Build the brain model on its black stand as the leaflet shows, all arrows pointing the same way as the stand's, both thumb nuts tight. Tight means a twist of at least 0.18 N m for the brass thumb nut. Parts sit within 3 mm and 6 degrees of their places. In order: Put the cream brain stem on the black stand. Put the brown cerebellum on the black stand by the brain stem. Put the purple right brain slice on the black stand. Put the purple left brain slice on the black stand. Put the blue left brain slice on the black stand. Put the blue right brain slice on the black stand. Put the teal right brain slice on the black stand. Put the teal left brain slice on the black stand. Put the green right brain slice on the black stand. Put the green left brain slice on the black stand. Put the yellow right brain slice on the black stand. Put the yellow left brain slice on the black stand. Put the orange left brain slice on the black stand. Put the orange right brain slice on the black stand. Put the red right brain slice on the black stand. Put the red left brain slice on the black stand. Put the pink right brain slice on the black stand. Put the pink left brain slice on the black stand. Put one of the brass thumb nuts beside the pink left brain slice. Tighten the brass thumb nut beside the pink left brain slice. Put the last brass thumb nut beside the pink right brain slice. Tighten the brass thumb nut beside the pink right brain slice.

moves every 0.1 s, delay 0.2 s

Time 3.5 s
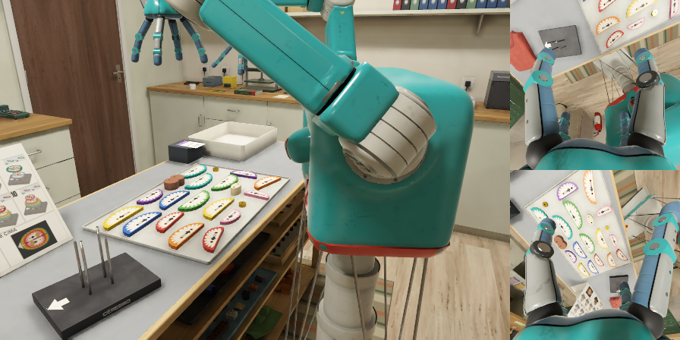C520 R493527554500600500490500400126t500427623i595500610m500572623r405500610e564477555 L455512450500600499510501600126t500573623i573500623m500427623r427500623e481484388

hold
R499501501 B500500501
B497500506
B493500515
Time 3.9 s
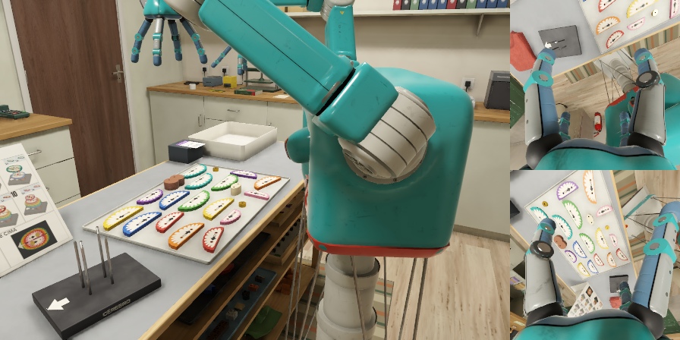C520 R492527554500600500490500400126t500427623i595500610m500572623r405500610e564477555 L455513450500600499510501600126t500573623i573500623m500427623r427500623e481484388

B488500528
B484500538
R502500500 L503500499 B480501547
R500501500 B476502557
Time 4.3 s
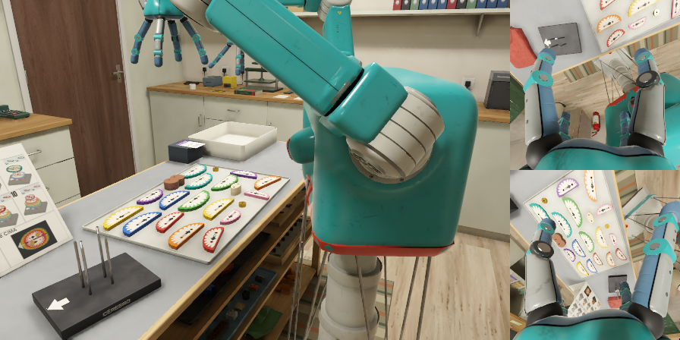C520 R490527552500600499494499400126t500427623i595500610m500572623r405500610e563477555 L456513447500600499506501600126t500573623i573500623m500427623r427500623e486484385

R499501500500499500500 B473503569
R500501500 L501500500 B470503582
B468504594
R500501500 B466505603
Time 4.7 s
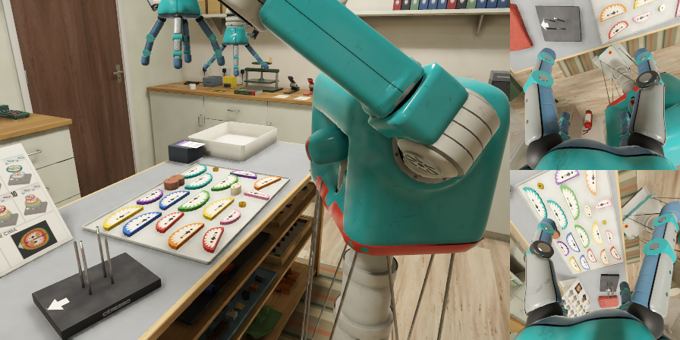C520 R487527544500600500506500400126t500427623i595500610m500572623r405500610e558477556 L466513436500600499494501600126t500573623i573500623m500427623r427500623e502484378

B466506608
L498500504 B465506613
B464503617
R498502505 B465500616
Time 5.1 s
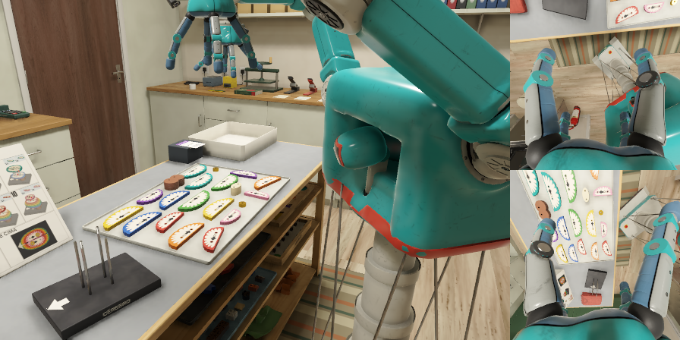C520 R482526526500600501526501403126t500427623i595500610m500572623r405500610e549477554 L483513415500600500475500597126t500573623i573500623m500427623r427500623e528484370

L498499498500499500500 B464497610
B465498597
R500501507 B469501587
L498499504 B472503583
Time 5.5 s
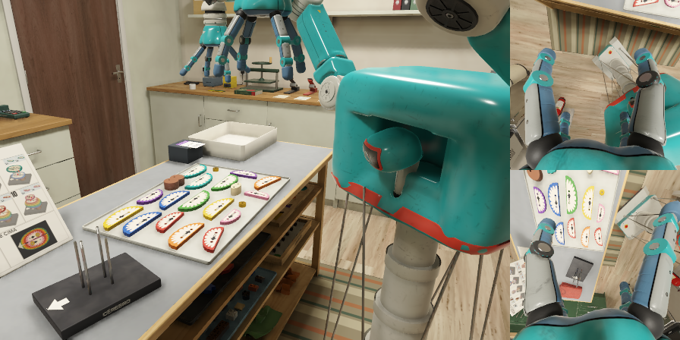C520 R475527503500600500550500413126t500427623i595500610m500572623r405500610e534478547 L505513396500600500451500587126t500573623i573500623m500427623r427500623e561485364

B475503579
B479504571
R499501505 B483506557
B487507543
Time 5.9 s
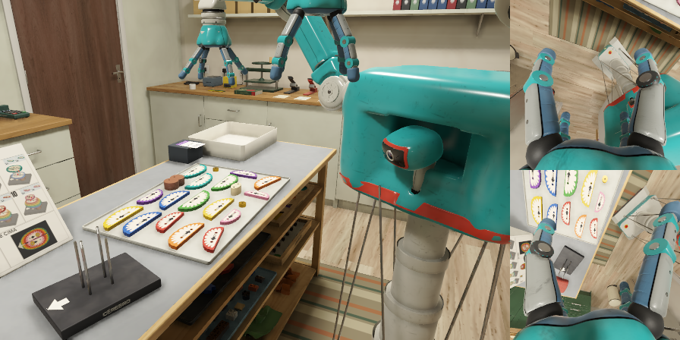C520 R476527489500600500563500423126t500427623i595500610m500572623r405500610e526478542 L523513389500600500437500577126t500573623i573500623m500427623r427500623e584484366

B492508530
R499500501 L497500500 B495509522
B496510524
L499499503500501500500 B497510538
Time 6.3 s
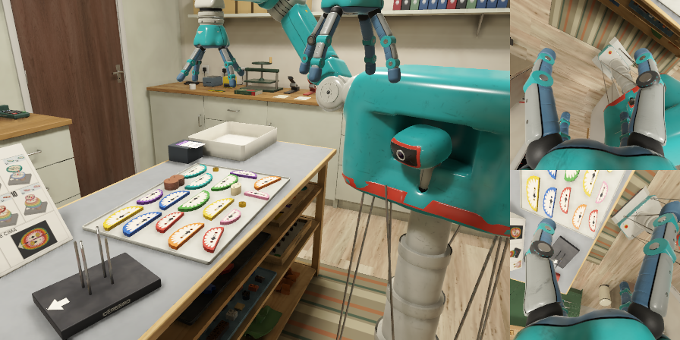C520 R475527480500600500571500430126t500427623i595500610m500572623r405500610e520478536 L532513384500600499429501571126t500573623i573500623m500427623r427500623e595484367

B497511551
R500500499 B497513559
B497514565
R499501501 L498499501 B497515561
